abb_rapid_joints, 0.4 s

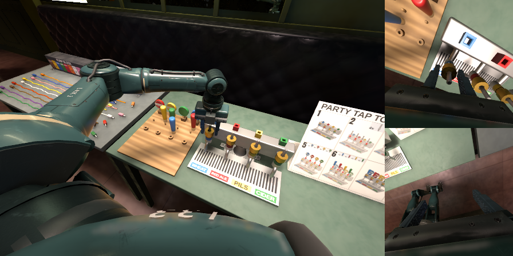R joints 9 111 13 121 -61 97 -147, 309 -368 384, 0 0 -100, 0 -100 0, 110. L joints 80 43 -89 94 82 -84 70, 490 205 150, 0 0 -100, 33 -94 0, 42. Torso joints 435. Base. Head 32 45. Camera 98 43 586, 60 37 -71, 52 -85 0
T_ROB_R: MoveAbsJ [8.7,111.0,12.6,120.9,-60.9,96.7,-146.6], vmax, fine, tool0;
T_ROB_R: g_MoveTo 110.0;
T_ROB_L: MoveAbsJ [80.0,42.8,-89.1,93.7,82.2,-84.5,70.5], vmax, fine, tool0;
T_ROB_L: g_MoveTo 42.4;
Set_torso [435.4];
Set_base [0.0,0.0,0.0];
Set_head [31.6,45.0];

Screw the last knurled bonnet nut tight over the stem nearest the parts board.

T_ROB_R: MoveAbsJ [8.7,110.9,12.6,121.0,-61.0,96.7,-146.6], vmax, fine, tool0;
T_ROB_L: MoveAbsJ [78.4,42.5,-86.9,93.4,81.1,-85.9,121.8], vmax, fine, tool0;
Set_base [-0.1,0.0,0.0];
Set_head [31.5,45.0];
